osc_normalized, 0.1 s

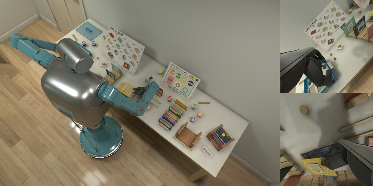R 368 -212 858, -25 95 -20, -5 -22 -98, 0, tips 15 40 124, 22 51 126, 4 52 125. L 332 361 972, 0 0 -100, -95 30 0, 16, tips 17 -25 107, 17 -69 108, 6 -44 74. Base. Camera -405 -700 2438, 43 24 -87, 50 -86 1

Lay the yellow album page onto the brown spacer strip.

[0.000, 0.003, -0.014, 0.000, 0.000, 0.000, 1.00, 0.000, 0.000, 0.000, 0.000, 0.000, 0.000, 0.000, 0.000, 0.000, 0.000, 0.000, 0.000, 0.000, 0.000, 0.000, 0.66, 0.000, 0.000, 0.000, 0.000, 0.000, 0.000, 0.000, 0.000, 0.000, 0.000, 0.000, 0.000]
